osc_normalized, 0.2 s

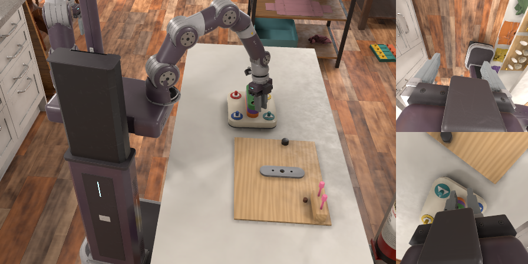R 269 -548 129, -11 -13 -99, -80 61 0, 24. L 436 354 287, 0 0 -100, 0 -100 0, 94. Base. Camera -1220 -594 1219, 75 16 -64, 22 -98 1

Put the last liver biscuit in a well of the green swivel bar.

[-0.288, -0.154, -0.050, 0.005, -0.004, 0.112, 0.49, -0.002, -0.003, 0.002, 0.000, 0.000, 0.000, -1.00, 0.000, 0.000, 0.000]
